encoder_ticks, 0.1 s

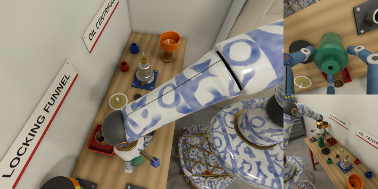R joints -4 28 5 97 -4 54 -12, 531 63 113, 0 -1 -100, 93 38 0, 79, tips 0 -47 146, 41 24 146, -41 24 146. Torso joints 524. Base. Camera 474 164 665, 3 -51 -86, -100 4 -6
2006,2370,2110,3156,2006,2667,1917,79,0,-47,146,41,24,146,-41,24,146,524,0,0,2048

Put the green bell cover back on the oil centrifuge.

2005,2377,2109,3161,2005,2654,1918,64,0,-37,145,28,16,144,-28,16,144,524,0,0,2048
